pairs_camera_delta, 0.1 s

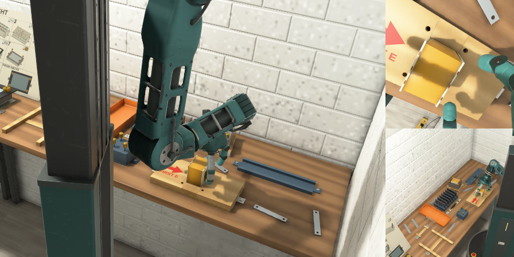R 41 108 1214, -4 76 65, 91 30 -29, 109, tips 0 -95 144, 40 23 157, -41 24 157. Base. Camera 794, 9 -85 -52

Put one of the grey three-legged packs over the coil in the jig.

position x=+0 y=+0 z=+0 grip=+18 thumb thumb_x=+0 thumb_y=-6 thumb_z=-2 index index_x=+10 index_y=+6 index_z=-2 middle middle_x=-10 middle_y=+6 middle_z=-2 | base forward=+0 left=+0 turn_left=+0.0
